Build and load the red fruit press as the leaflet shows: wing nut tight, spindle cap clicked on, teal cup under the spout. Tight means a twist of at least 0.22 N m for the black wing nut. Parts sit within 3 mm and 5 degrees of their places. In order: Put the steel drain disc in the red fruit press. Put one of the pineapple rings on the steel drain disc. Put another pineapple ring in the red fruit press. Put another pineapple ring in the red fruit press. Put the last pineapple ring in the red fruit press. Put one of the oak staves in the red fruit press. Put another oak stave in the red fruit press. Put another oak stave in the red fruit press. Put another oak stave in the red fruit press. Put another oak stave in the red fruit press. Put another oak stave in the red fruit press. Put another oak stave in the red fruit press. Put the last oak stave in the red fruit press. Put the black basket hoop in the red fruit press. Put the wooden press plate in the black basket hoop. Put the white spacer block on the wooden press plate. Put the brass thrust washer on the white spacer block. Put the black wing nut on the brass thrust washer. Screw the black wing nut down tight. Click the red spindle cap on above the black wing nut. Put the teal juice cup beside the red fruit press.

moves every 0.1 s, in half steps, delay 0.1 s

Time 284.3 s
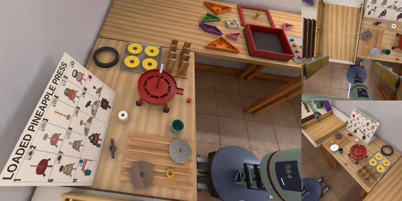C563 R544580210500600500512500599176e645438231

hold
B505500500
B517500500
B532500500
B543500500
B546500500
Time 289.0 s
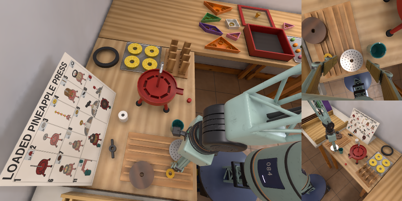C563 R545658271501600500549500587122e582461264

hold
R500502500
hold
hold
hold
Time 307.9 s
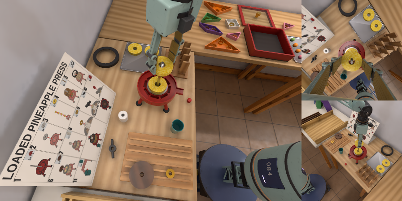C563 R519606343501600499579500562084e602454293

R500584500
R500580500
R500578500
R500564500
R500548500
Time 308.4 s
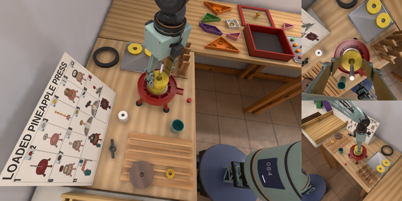C563 R519628343502600499579500562084e592462299

R501528498
R500518500500500500516
hold
hold
hold
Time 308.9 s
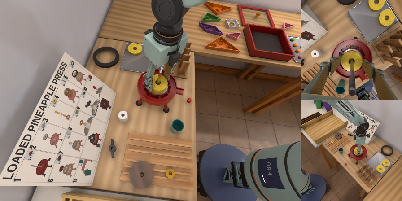C563 R519634343501600499579500562098e589466301

hold
hold
R500484500
R500470506502500501504
R499468523
R497478547
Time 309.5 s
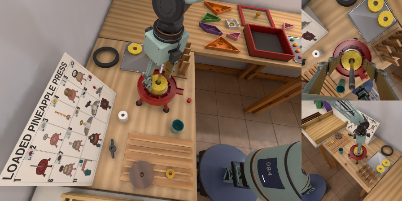C563 R519631343501600499579500562100e591464300

R494490581
R494498607
R494506623
R492514624
R492522624
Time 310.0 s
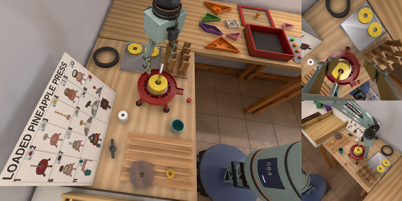C563 R518628366501600498579500562104e591470312

R492534621
R492546619
R493554614505500504500
R494558607
R495556600
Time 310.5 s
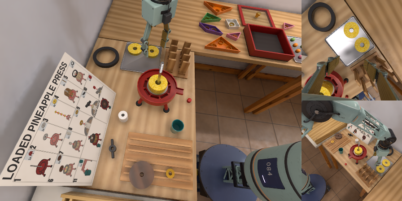C563 R515637397501600497579501562104e586488333

R494550581
R495544561
R496534533
R498528512
R500514500506500502500
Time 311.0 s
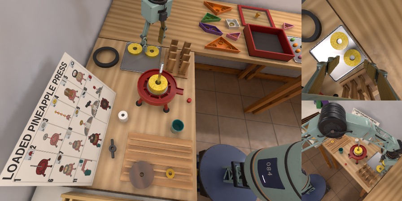C563 R514649416501600497579501562104e584504346

hold
hold
R500500500
hold
R500508500
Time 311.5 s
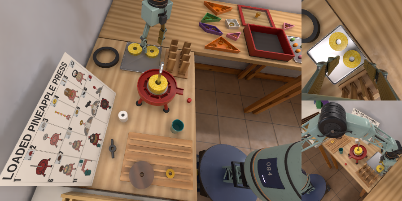C563 R514651417500600500579500562104e584503345

R500520500
R500530500
R502532501
R502528501
R500520500
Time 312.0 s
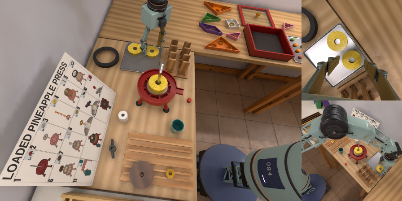C563 R514656417500600500579500562104e582506347

R498510499500500500471
hold
hold
hold
hold
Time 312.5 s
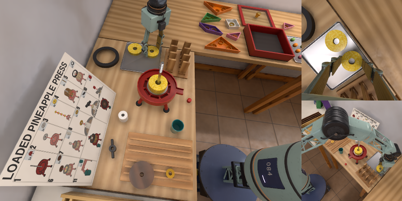C563 R514659417500600500579500562084e582508347

hold
R500490500
R500474500
R502448486
R503428459
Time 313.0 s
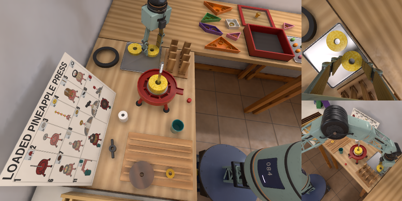C563 R514656416500600500579500562084e582506347

R504412433
R505406416500500497500
R505404410
R506404409
R506404409
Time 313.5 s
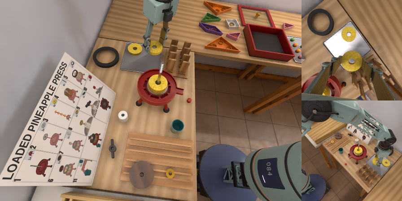C563 R516632397499600502579500561084e588484331

R505404407
R505404407
R505406410
R505406410
R505406407
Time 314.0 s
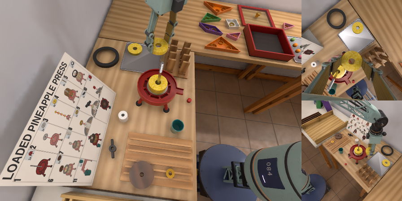C563 R517607372499600502579500561084e598464311

R504418404
R505444400
R506472406
R505496423
R503512450
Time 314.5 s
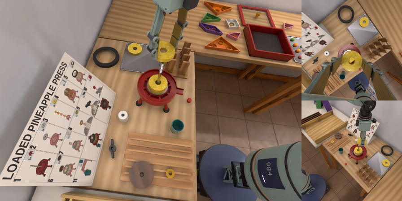C563 R519591347499600502579499561084e607451292

R500522479
R500520494
hold
hold
hold
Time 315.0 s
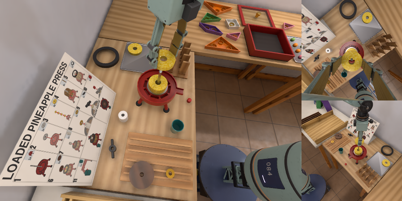C563 R519595343500600500579500562084e606451290

hold
R500508500498500499500
R500518500
R499534502498500499500
R500546500
R500566500
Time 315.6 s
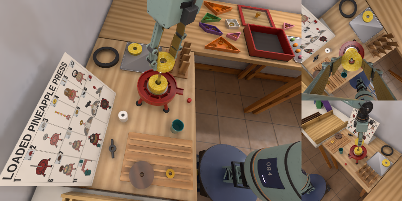C563 R519599343501600499579500562084e604453292

R500582500
R500592500
R500590500
R501576498
R501558498
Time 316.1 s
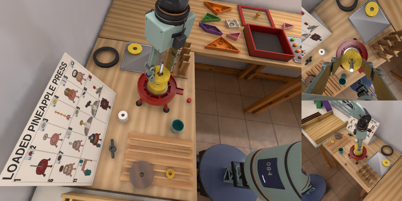C563 R519620343502600498579500562084e595460297

R501536498
R500522500502500501516
R500508500
hold
hold
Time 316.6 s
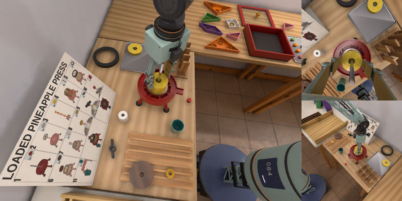C563 R519630343501600499579500562089e591464300

hold
hold
R500486500
R499472504500500500504
R493468520
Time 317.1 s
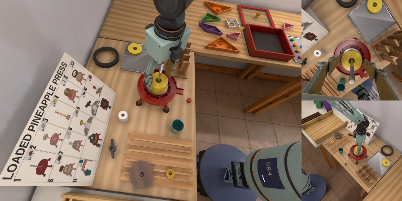C563 R519628343501600499579500562100e592463299

R482476543
R472492571
R463506594
R457524607
R457534610
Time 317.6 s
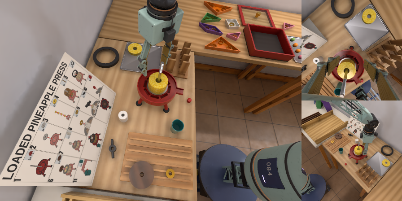C563 R512625360502600498579500562104e590467306

R457540607503500503500
R458544609
R457544607
R457544610
R457546607
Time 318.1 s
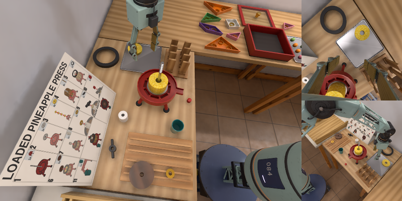C563 R501635388502600497579500562104e579488325

R457544607506500505500
R459544602
R464540593
R471538575
R478534554
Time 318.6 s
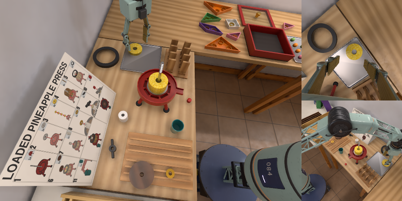C563 R491645414502600498579500562104e571514342

R487528528
R495524512
R499514502
hold
hold
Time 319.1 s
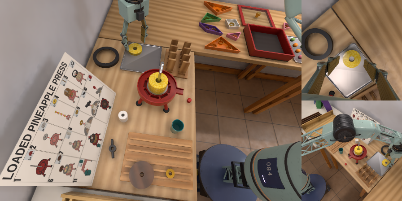C563 R489651420501600499579500562104e569524347

R500514500
R500530500
R500538500
R500532500
R500522500
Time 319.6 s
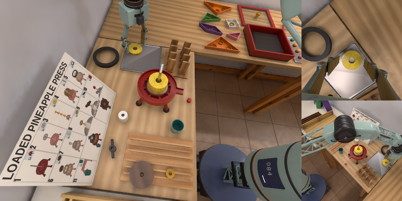C563 R489657420500600500579500562104e569526347

R500514500502500501471
R500506500
R500502500
hold
hold
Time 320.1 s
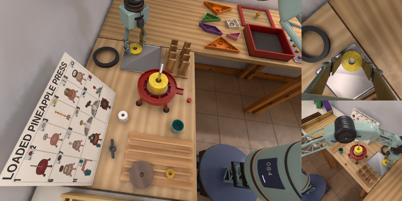C563 R489660420500600500579500562084e568527347

hold
R500496500
R500484500
R501466496
R509442476
R519426453
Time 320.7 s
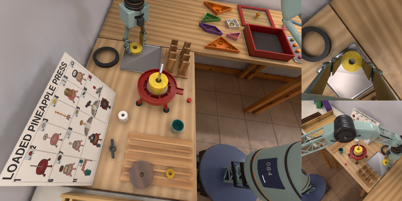C563 R489657419500600500579500562084e569524346

R527416431
R531412419
R534412413
R535410412
R534412413494500495500
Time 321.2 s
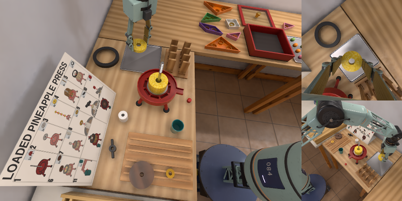C563 R496635402498600502579500562084e577496332

R534412413
R532414415
R535412415
R534412413
R534414413
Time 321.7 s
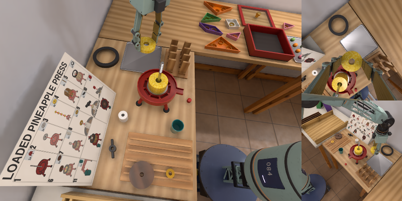C563 R505612379498600502579500561084e589472314

R535416412
R535424409
R536448407
R535474409
R529496425
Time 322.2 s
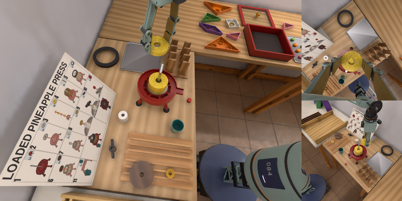C563 R514592355498600502579500562084e604454296

R521506444
R510518472
R502520491
R499514502
hold
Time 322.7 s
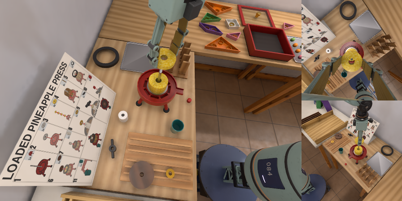C563 R519594343500600500579500562084e607451290

R500500500
hold
hold
hold
R500508500
R500516500
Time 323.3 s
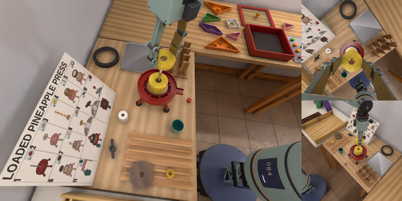C563 R519595343500600500579500562084e606451290

R498524499
R500532500
R500554500
R500574500500500500500
R500586500
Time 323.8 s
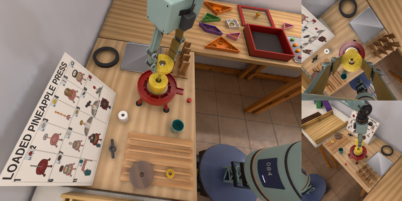C563 R519603343500600500579500562084e603454292

R500586500
R501572498
R500556500
R501534498
R500520500500500500516
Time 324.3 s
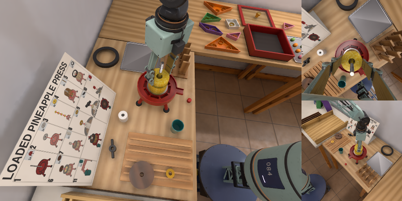C563 R519624343501600499579500562084e594461298

R500506500
hold
R500500500
hold
hold
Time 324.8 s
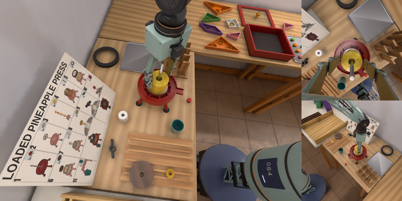C563 R519627343501600499579500562100e593462299

R500482500
R502460501
R501430508500496500500
R496414523500490500460
R492426559500474500460
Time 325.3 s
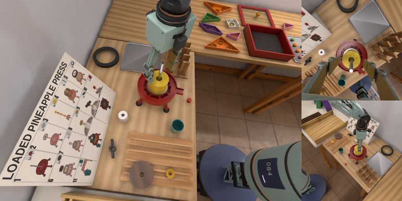C563 R519616344500600500577500563100e597459297

R493452593500458500460
R505490616498446499500
R526516618500442500460
R557536600502446501460
R582550577503454503466
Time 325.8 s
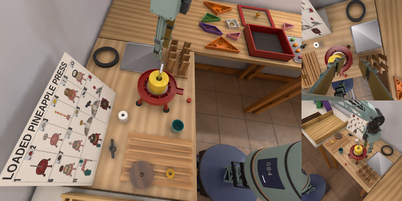C563 R522609370501600498544501590060e599462307

R583556554504464501500
R570560538504474501500
R544564522504484498500
R528562510504490498500
R510550506
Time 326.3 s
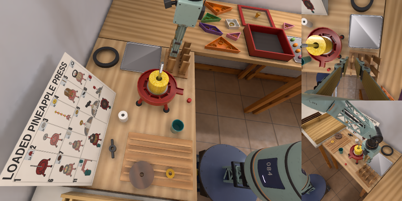C563 R538625381499600499519501598028e604464318

R506532502
R502514501
hold
hold
R500512500
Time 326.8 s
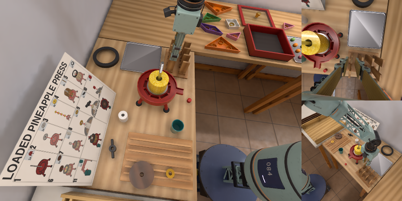C563 R539631381500600500518500598028e602467321

R500524500500498500500
R500532500
R500528500
R500520500
R500514500500500500472
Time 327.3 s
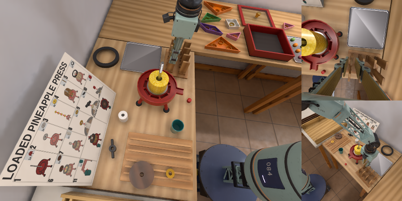C563 R539637381500600500517500599028e600470323

hold
hold
hold
hold
hold
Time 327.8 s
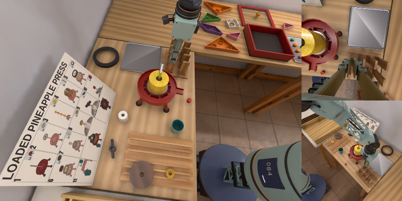C563 R539638381500600500517500599009e600471323

R500498500
R500484500
R501466498
R501442490
R500424479
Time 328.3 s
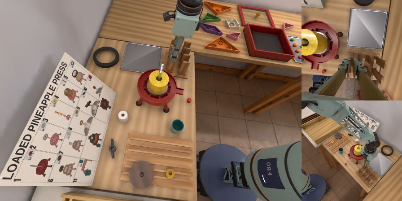C563 R539633381500600500517500599008e601469322

R501412452
R502412426498502499500
R502414410
R502414410497502497500
R498416409
